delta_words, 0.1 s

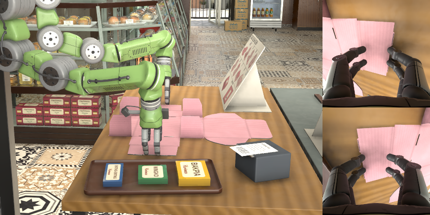R -24 544 1527, 4 94 33, 6 -33 94, 49, tips 18 -33 147, 18 32 146, -18 32 146, -18 -36 147. L 9 545 2062, -2 94 -33, 6 33 94, 48, tips 18 33 147, 18 -32 147, -18 -32 147, -18 36 147. Base. Camera 571, 0 27 96, 100 0 0

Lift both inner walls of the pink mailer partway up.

R up 3 away 3 tipaway 1 tipleft 1 close 1t500502499i500500500m500500500r500504500 L up 2 near 4 tipnear 1 close 1t500499500i500500500m500500500r500495500 B500500500
